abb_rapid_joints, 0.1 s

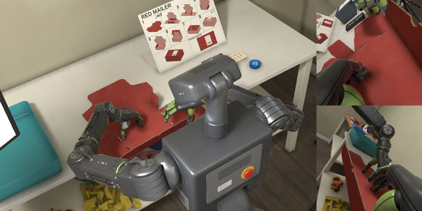R joints 18 43 -26 112 83 -52 -38, 433 -110 81, 17 39 -91, 38 82 42, 80, tips 15 -1 124, 21 95 125, 4 94 126, -12 95 122, -28 96 107. L joints 65 24 -78 68 94 -53 -45, 551 44 17, 3 -1 -100, -21 98 -1, 81, tips 15 1 124, 21 -94 125, 4 -95 125, -12 -95 122, -28 -95 106. Torso joints 416. Base. Camera -656 511 1391, 64 -32 -69, -52 -85 -9
T_ROB_R: MoveAbsJ [17.9,43.4,-26.3,112.3,82.9,-51.6,-38.4], vmax, fine, tool0;
T_ROB_R: g_MoveTo 80.0;
T_ROB_R: Set_thumb [14.9,-0.5,124.4];
T_ROB_R: Set_index [21.4,94.6,125.0];
T_ROB_R: Set_middle [4.1,94.3,125.5];
T_ROB_R: Set_ring [-12.4,94.8,121.6];
T_ROB_R: Set_little [-28.2,95.9,106.7];
T_ROB_L: MoveAbsJ [65.5,24.5,-78.1,67.9,93.8,-52.7,-45.5], vmax, fine, tool0;
T_ROB_L: g_MoveTo 80.7;
T_ROB_L: Set_thumb [14.8,1.2,124.4];
T_ROB_L: Set_index [21.0,-94.0,124.9];
T_ROB_L: Set_middle [4.1,-94.9,125.3];
T_ROB_L: Set_ring [-12.4,-95.0,121.5];
T_ROB_L: Set_little [-27.9,-95.3,106.4];
Set_torso [416.0];
Set_base [0.0,0.0,0.0];

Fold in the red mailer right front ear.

T_ROB_R: MoveAbsJ [18.0,43.8,-25.8,110.9,85.3,-52.2,-41.0], vmax, fine, tool0;
T_ROB_R: g_MoveTo 79.9;
T_ROB_R: Set_thumb [15.0,-0.9,124.4];
T_ROB_R: Set_index [21.7,95.2,125.2];
T_ROB_R: Set_middle [4.1,94.2,125.5];
T_ROB_R: Set_ring [-12.4,94.7,121.6];
T_ROB_R: Set_little [-28.1,96.0,106.8];
T_ROB_L: MoveAbsJ [65.0,24.0,-78.8,67.1,93.4,-53.0,-45.4], vmax, fine, tool0;
T_ROB_L: g_MoveTo 65.7;
T_ROB_L: Set_thumb [16.6,-3.2,124.5];
T_ROB_L: Set_index [21.1,-94.1,124.9];
T_ROB_L: Set_middle [4.3,-90.4,126.5];
T_ROB_L: Set_ring [-12.5,-95.5,121.6];
T_ROB_L: Set_little [-27.9,-96.1,106.8];
Set_base [-0.1,-0.1,0.0];
